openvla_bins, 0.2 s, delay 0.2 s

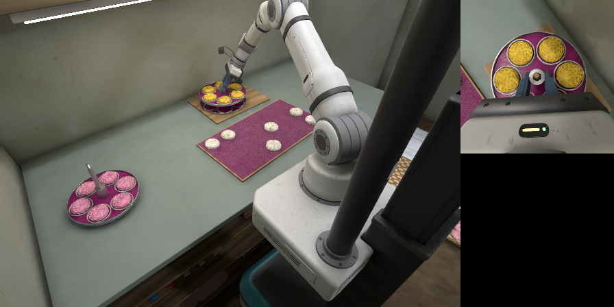R -35 -307 1218, -50 69 53, -13 -66 74, 27. Base. Camera 1469, -4 -74 -67

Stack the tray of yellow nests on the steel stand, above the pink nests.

127 118 119 128 128 128 0 128 128 128
